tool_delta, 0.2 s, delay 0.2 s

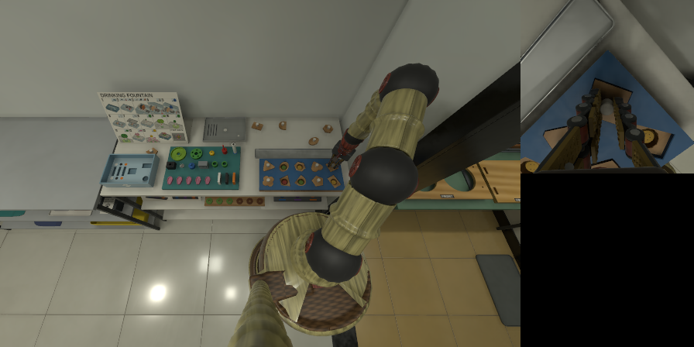R 403 1009 510, 0 100 0, 75 0 -67, 15. Base. Camera 1866, 0 91 41, 100 0 0

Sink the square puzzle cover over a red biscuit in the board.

R500500502500500500510 B500500500
